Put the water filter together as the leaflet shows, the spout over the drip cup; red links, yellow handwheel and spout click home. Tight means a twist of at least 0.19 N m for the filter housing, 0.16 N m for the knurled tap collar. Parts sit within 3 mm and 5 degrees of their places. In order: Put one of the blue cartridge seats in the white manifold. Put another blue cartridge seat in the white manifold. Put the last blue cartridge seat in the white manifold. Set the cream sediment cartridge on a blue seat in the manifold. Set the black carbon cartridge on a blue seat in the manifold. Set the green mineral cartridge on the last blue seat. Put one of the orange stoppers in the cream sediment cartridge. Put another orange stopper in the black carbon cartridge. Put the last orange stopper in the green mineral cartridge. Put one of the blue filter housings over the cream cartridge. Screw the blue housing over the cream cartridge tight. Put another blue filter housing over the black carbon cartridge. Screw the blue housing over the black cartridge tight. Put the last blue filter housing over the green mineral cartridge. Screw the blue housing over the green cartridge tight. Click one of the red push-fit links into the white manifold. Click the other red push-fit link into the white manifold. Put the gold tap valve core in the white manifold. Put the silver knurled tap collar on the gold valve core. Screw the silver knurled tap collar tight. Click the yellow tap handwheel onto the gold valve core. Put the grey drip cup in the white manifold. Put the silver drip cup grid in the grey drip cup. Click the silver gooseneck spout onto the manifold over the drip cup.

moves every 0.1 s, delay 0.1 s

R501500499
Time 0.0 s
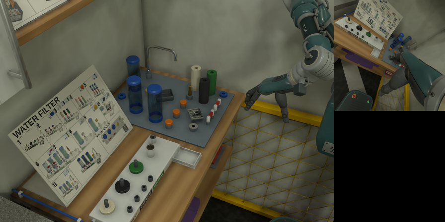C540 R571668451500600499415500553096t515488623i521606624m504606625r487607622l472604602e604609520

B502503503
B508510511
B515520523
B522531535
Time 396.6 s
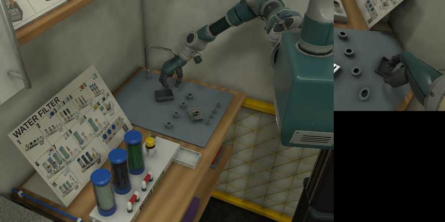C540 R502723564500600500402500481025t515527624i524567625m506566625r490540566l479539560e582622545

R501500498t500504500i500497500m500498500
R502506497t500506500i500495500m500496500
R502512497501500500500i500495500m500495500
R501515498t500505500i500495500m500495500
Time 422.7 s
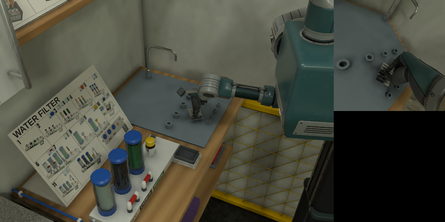C540 R526729529499600500481500598000t515536624i517554626m506544574r490540566l479539560e613682485

Rt500501499
Rt501506498i501493498m500500498r500500499l500500498
Rt501510496i502489496m500500497r500500497l501500497
Rt501511497i502489496m500500497
Rt501511496i502489496m500500497r500500497l501501497
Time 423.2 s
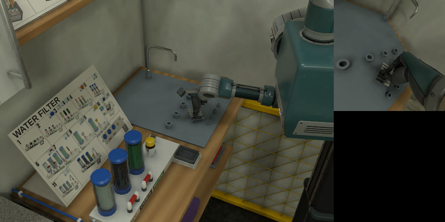C540 R526730529499600500481500598000t515537624i517552625m506544573r490540565l479539558e613682485

Rm500500497r500500497
Rm500500497l500500498
R500498499m500500497r500500497l500500498
R500489499
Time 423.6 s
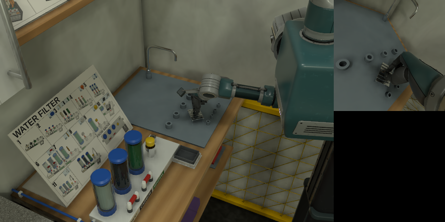C540 R526730529499600500481500598000t515538624i517552625m506544569r490540561l479540555e613682485

R500479497500499500500m500500497r500501497l500501498e501497508
R497478486500494500500e504495508
R494482473500488500500t502511497m500500497l500501498e507495505
R493489463500484500500m500501498r499501498e508496501
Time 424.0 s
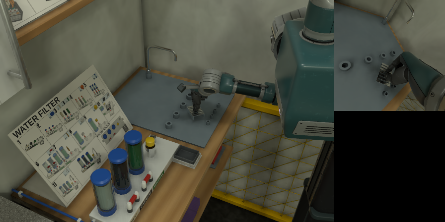C540 R525722525499600500475500597000t515538624i517552625m506544565r490541558l479541553e615680487

R492493459500483500500e508496501
R491495457500482500500
R491495458500481500500
R491496458500481500500
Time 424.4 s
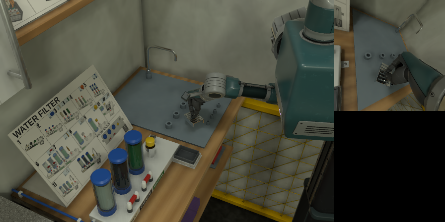C540 R522719508500600500452499587000t515538624i517552626m506545563r490542556l478541551e618679487

R490496458500482500500
R490495457500482500500e498499506
R490495458500482500500
R491495458500481500500
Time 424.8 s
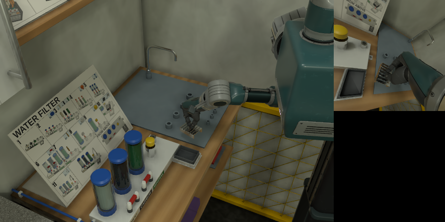C540 R518717491500600501430499571000t515538624i517552626m506545563r490542556l478541551e617679488

R491497459499482500500
R493502466499485500500
R495508475500489500500
R497512486500494500500
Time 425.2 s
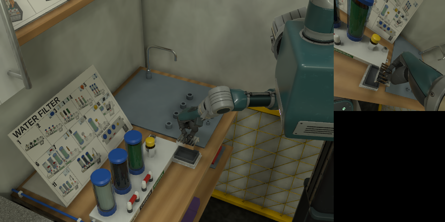C540 R515717476500600501415500553000t515538624i517552626m506545563r490542556l478541551e614680488

R499511495
R500506499
hold
hold
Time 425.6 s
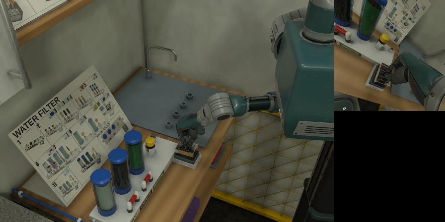C540 R514721474500600500413500550000t515538624i517552626m506545563r490542556l478541551e614680488

hold
hold
R501502497507502501500e500502495
R501503496513503502500
R501503494514503502500
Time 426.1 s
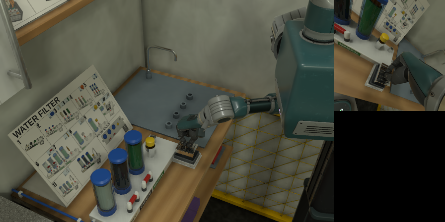C540 R514722473498600509415494552000t515538624i517552626m506545563r490542556l478541551e614681485

R500502495512503502500
R500504497507502501500
R501505499
R502504499
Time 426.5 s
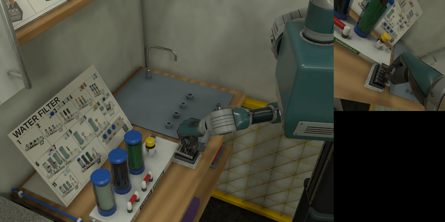C540 R514723473497598520416487553000t515538624i517552626m506545563r490542556l478541551e614683481

R503502497
R502502497499500497500
R500502497498500495500
R498501498497500495500
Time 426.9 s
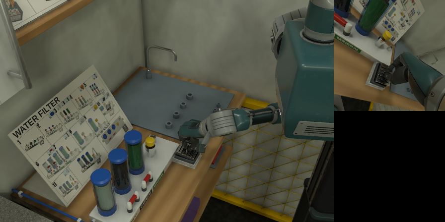C540 R515724472501598519416490553000t515538624i517552626m506545563r490542556l478541551e613683480

R497501498497500496500
R498500497497500498500
R499501497496500501500
R500501499493500503500t503511496i502490496m500500499r500501499l500501499
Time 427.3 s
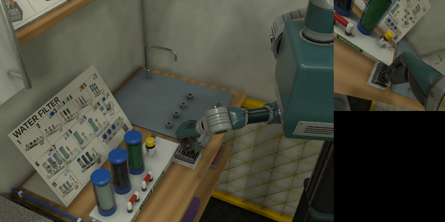C540 R514725471504599514416496554000t515538624i517552626m506545563r490542556l478541551e612684480

R501502501491500504500
R501504502492500504500
R501505501495500503500
R500504500498500502500
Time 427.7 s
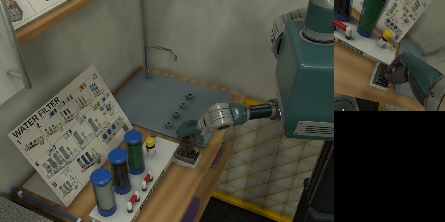C540 R515727472499600503416497554000t516539624i518552626m506545563r490543555l478542550e615682483

hold
R500500499
hold
R500500499
R500503500
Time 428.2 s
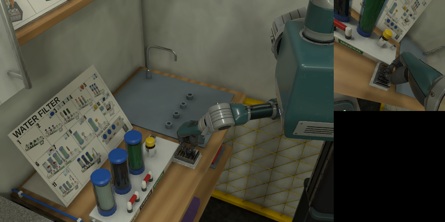C540 R515727472498600503416497554000t516539624i518552626m506545563r490543555l478542550e616681483

R500505502
R500506503
R500506502
hold
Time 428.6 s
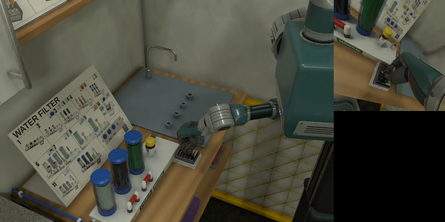C540 R515729473498600503416497554000t516539624i518552626m506545563r490543555l478542550e616681483

hold
hold
Rt501505498i500494498
R500500499500501500500t500499500i500499500
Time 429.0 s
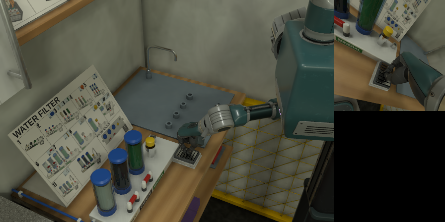C540 R515730473498600503416497554000t516538624i518552626m506545563r490543555l478542550e616681483

R500500499500502500500i500501500
R500499499500502500500t500499500i500502500
R500499499500502500500t500499500i500502500
R500498499500502500500t500498500i500503500
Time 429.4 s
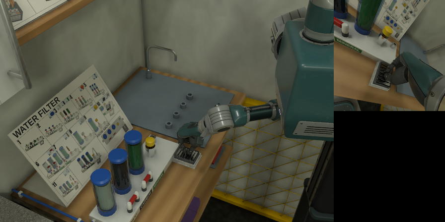C540 R515729473498600503417497556000t515536624i517554626m506545563r490543555l478542550e616681482

R500491499t500494500i499508500m500499504r500500503l500498503e499500503
R500483499r500499504l500499503
R500478499t500497500m500499508r500498507l501498505
R500478499i499502500r500499504l501499503
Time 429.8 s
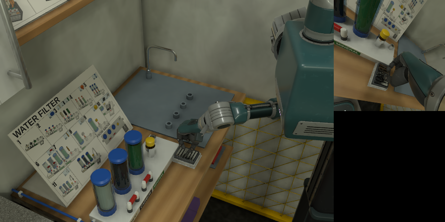C540 R515724473498600503418497557007t515531624i517562626m506543568r490541560l478540554e616682483

R500482499m500501504
R500489499m500500502r500500502l500500502
R500495499m500500502
Rm500500502r500500502
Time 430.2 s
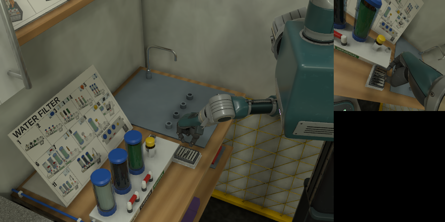C540 R515718473498600503418497557007t515531624i516563626m506543572r490541563l478540557e615682483

Rm500500502r500500502l500500502
hold
Ri499501500
Rt499496501i499507501m500500504
Rt499483503i501520502m499503520l501500500
Rt499468502i504532501m498523542r500500501
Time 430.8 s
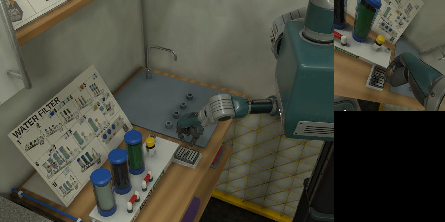C540 R515718473498600503418497557012t515528625i515567626m506543577r490541565l478540559e615682483

Rt500464498i508534498m498552545
Rt501474496i506522496m501557527l500500501
Ri504510497m502536507
Rm502517499
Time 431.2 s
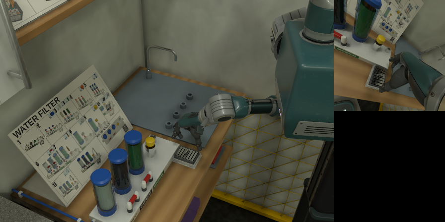C540 R515718473498600503418497557088t515493624i522601626m504589626r490541566l479540559e615682483

hold
Ri501504499
hold
hold
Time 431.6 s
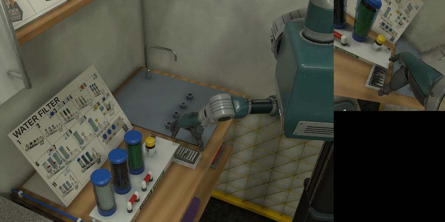C540 R515718473498600503418497557096t515488623i523604625m506606625r490541566l478540560e615682483

hold
hold
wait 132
R498496511t500508501i500495501m500496500
R495492524499501500500t500513501i500489501m500491500
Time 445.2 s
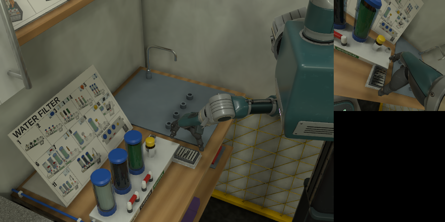C540 R515718473498600503418497557096t515488623i524606624m506606625r490541566l478540560e615682483

R491488537t500516501i500486501m500487500e494493528
R488486545498501501500t500513500i500488500m500487500e493490533
R487484551498501501500t499513500i500489500m500487500e492488535
R487483552498502501500t499512500i500489500m500488500e492487533
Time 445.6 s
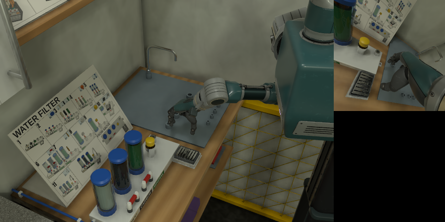C540 R510713490497600500419498558068t515507624i524589626m506591625r490541566l478540560e612679493

R488483552499502501500t500507500i500489500m500488500
R488483552499502501500t500504500i500495500m500495500
R487483552499502502500t500502500i500496500m500495500
R487483552499502502500t500503500m500499500r500499499l501500499
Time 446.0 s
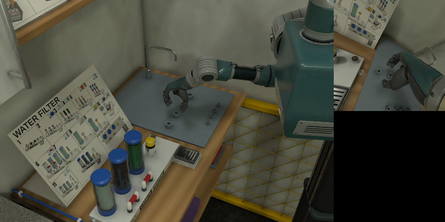C540 R504705515496600497421498561047t515516624i524578626m506579625r490541566l478540560e607672508

R488483552499501501500t501500500m500498500r500499500l501500500
R488482552498501501500t500502500i500498500m500499500
R488483552498502501500t500500501i500500499
R488483552499502501500t499500500
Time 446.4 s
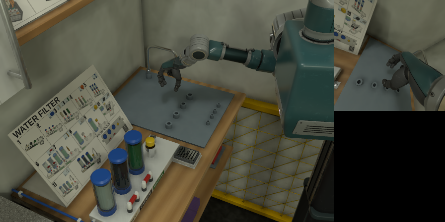C540 R499699535494600495422499562044t515518624i524575626m506577625r490540566l479539560e604668516

R488483552499502501500t500499500i500501500e484482522
R488482552499502502500e483481522
R488482552499502502500
R488482552499502501500
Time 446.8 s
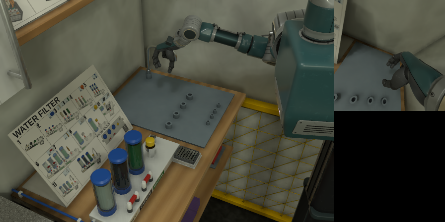C540 R492692560492599492424499565045t515517625i524576625m506576625r490540566l479539560e594658527

R488483552499502501500
R488483552499502502500
R489483551499502502500
R489482551
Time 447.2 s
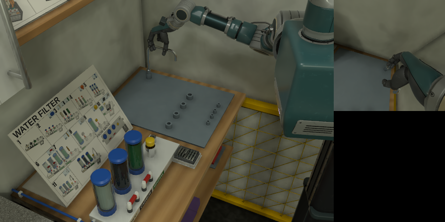C540 R487686580491599490425500566045t515517625i524576625m506576625r490540566l479539560e586652532

R489483551499502501500
R489483549
R490485542500502501500
R493488533
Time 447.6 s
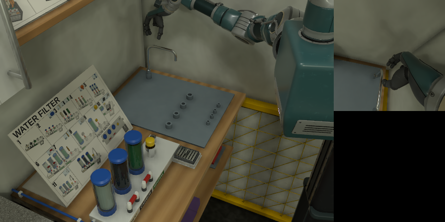C540 R482679601489599487426501568045t515517625i524576625m506576625r490540566l479539560e570643537

R496492522500501501500
R498494512
R499497504
hold
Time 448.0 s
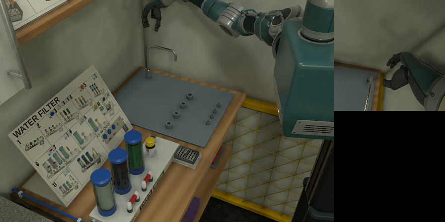C540 R480676611488598486427501569045t515517625i524576625m506576625r490540566l479539560e556634537

hold
hold
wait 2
R502498496
R503498495
